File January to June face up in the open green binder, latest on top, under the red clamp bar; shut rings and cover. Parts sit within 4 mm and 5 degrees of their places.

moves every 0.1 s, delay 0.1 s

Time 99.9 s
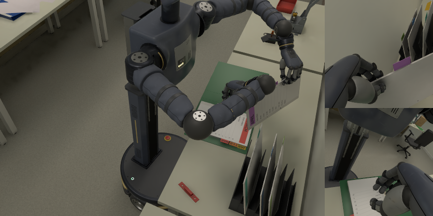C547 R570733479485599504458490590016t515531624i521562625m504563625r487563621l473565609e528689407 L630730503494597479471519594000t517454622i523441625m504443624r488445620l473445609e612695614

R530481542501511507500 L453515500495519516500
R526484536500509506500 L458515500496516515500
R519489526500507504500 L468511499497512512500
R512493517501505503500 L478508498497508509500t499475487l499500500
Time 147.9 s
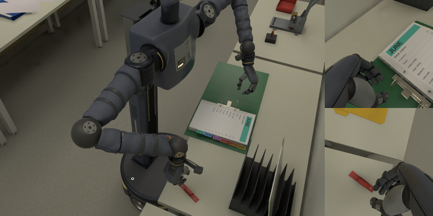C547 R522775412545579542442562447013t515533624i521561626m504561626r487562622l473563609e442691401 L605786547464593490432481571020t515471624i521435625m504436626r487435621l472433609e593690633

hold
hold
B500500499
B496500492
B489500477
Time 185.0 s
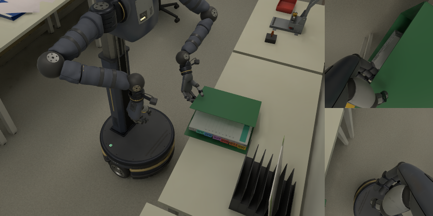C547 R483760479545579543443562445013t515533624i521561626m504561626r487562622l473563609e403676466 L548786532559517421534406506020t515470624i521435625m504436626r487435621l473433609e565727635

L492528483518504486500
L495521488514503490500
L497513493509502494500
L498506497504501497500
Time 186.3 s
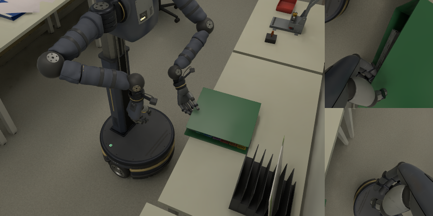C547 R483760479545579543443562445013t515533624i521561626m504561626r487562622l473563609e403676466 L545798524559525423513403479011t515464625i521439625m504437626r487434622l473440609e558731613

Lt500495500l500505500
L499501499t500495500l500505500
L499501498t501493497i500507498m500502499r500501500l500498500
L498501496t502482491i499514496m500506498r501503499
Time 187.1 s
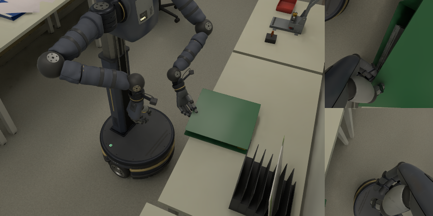C547 R484760479545579543443562445013t515533624i521561626m504561626r487562622l473563609e403676466 L544799521559525423513403479000t516452622i521442625m504439624r488437621l473442609e556732610

L504500492t504474485r500504499l500501500
L511500491500498500500
L518499489500497499500
L523498488500496500500
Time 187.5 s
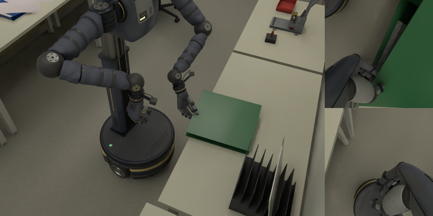C547 R483760479545579543444562445013t515533624i521561626m504561626r487562622l473563609e403676466 L545799518561525424514403480000t516452622i523442625m504439624r488437621l473443609e555732608

L528499487500496500500
L530499487500496500500
L530499488500496500500
L530499488
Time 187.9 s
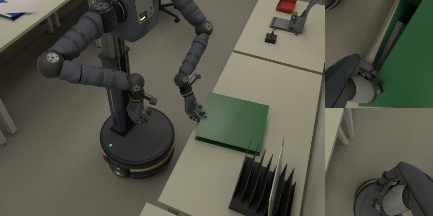C547 R483760479545579543444562445013t515533624i521561626m504561626r487562622l473563609e403676466 L556799513565525428516403480000t516452622i523442625m504439624r488437621l473443609e555730604

L531499490499498499500
L532499491
L533499492500499500500
L533499493
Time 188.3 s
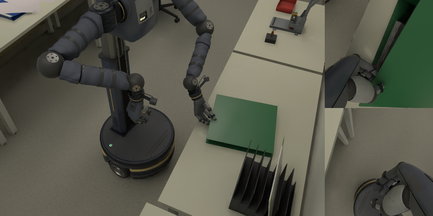C547 R483760479545579543444562445013t515533624i521561626m504561626r487562622l473563609e403676466 L568799508567524429516403481000t516452622i523442625m504439624r488437621l473443609e556727602

L533500494500501500500
L533500495500502500500
L533499496500503500500
L532499497500503500500t505475486i497520491r500505498
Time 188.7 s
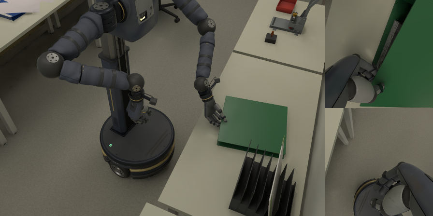C547 R483760479545579543444562445013t515533624i521561626m504561626r487562622l473563609e403676466 L580799505566525429516403481000t516452622i523442625m504439624r488437621l473443609e558724600

L530500498500503499500
L526500498500503499500
L519500499500503500500i491520490
L513499499500502500500
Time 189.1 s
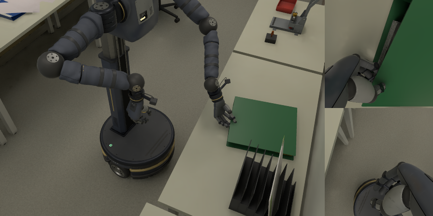C547 R483760479545579543444562445013t515533624i521561626m504561626r487562622l473563609e403676466 L591799504562525426515403480000t518453622i529443625m504440624r488438621l473443609e559722599

L507500500
Li498520491
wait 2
Lt504487494i500510496m501504498r500502499
L500501500500501499500t499500500i499500500m500501500r500501500
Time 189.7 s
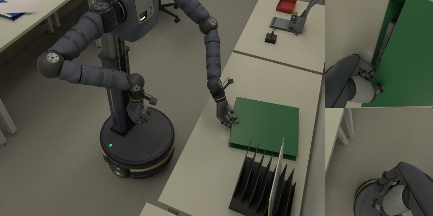C547 R483760479545579543444562445013t515533624i521561626m504561626r487562622l473563609e403676466 L593799504562525425514403480000t514452622i520442625m504440624r487437621l473443609e560721598

Lt500501500i500499500m500498500r500498500l500498500
L500501501500500501500t500502500i500497500m500497500r500497500l500497500
L497501502m500497500l500497500
L492501503
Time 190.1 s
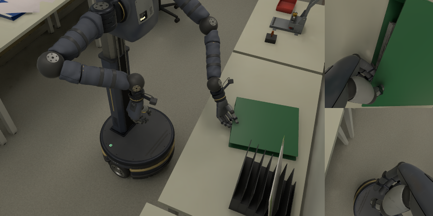C547 R483760479545579543444562445013t515533624i521561626m504561626r487562622l473563609e403676466 L593799504561525425514403480002t513455622i520439625m504438624r487435621l473441609e560721598

L485502504t500501500r500501500
L480501505t500505500i499496500m500497500r500499500l500496500
L474497508t501517502i500491500m500491500r500494500l500491500e503502509
L470493511t501518502i501493500m500493501r500495501l500491500e506500512
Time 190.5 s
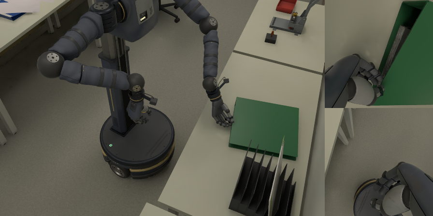C547 R483760479545579543444562445013t515533624i521561626m504561626r487562622l473563609e403676466 L587800506561525425515403480007t513458622i520436625m504435624r487434621l473438609e560722601

L469485515t501514502m500497501l500492500
L471479519t501507501
L473474522t501504500
L475474522
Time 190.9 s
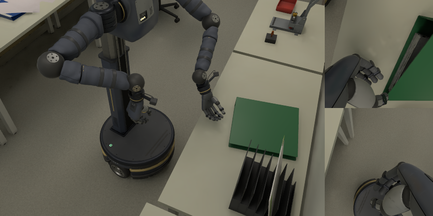C547 R483760479545579543444562445013t515533624i521561626m504561626r487562622l473563609e403676466 L573793513561525425515403479029t515475624i521431625m504430625r487430622l473428609e564721608

L480478518t500501500
L486484513
L493492507
hold
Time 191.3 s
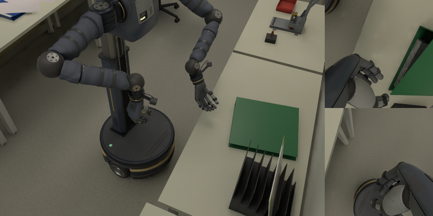C547 R483760479545579543444562445013t515533624i521561626m504561626r487562622l473563609e403676466 L566785520561525425515403480031t515476624i521431625m504430625r487430622l473428609e568720615

hold
Li500499500
hold
hold
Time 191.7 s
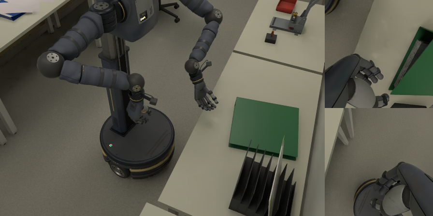C547 R483760479545579543443562445013t515533624i521561626m504561626r487562622l473563609e403676466 L566784520561525425515403480031t515476624i521430625m504430625r487430622l473428609e568719615

hold
hold
hold
hold
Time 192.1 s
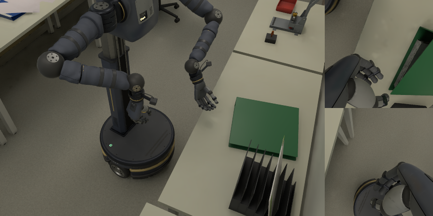C547 R483760479545579543444562445013t515533624i521561626m504561626r487562622l473563609e403676466 L566784520561525425515403480031t515476624i521430625m504430625r487430622l473428609e568720615

done
